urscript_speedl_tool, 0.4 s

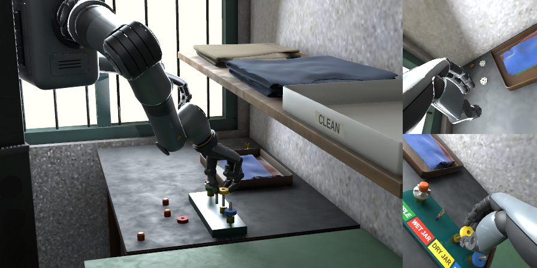R 50 540 1506, 0 100 0, 87 0 50, 18, tips 16 27 124, 25 61 124, 6 62 124, -14 43 56. L -87 444 2045, 4 100 2, -90 4 -44, 35, tips 17 -21 124, 26 -72 125, 6 -73 124, -15 -73 121. Base. Camera 633, 0 26 97, 100 1 0

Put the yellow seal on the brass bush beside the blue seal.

speedl(in_tool([-0.001, 0.002, 0.006, 0.00, 0.00, 0.00]), a=5) # right
rq_move(246) # right
set_thumb([0.000, 0.000, 0.000]) # right
set_index([0.000, 0.000, 0.000]) # right
set_middle([0.000, 0.000, 0.000]) # right
set_ring([0.000, 0.000, 0.000]) # right
speedl(in_tool([0.000, 0.000, 0.000, 0.00, 0.00, 0.00]), a=5) # left
rq_move(161) # left
set_thumb([0.000, 0.000, 0.000]) # left
set_index([0.000, 0.000, 0.000]) # left
set_middle([0.000, 0.000, 0.000]) # left
set_ring([0.000, 0.000, 0.000]) # left
set_base([0.000, 0.000, 0.000])
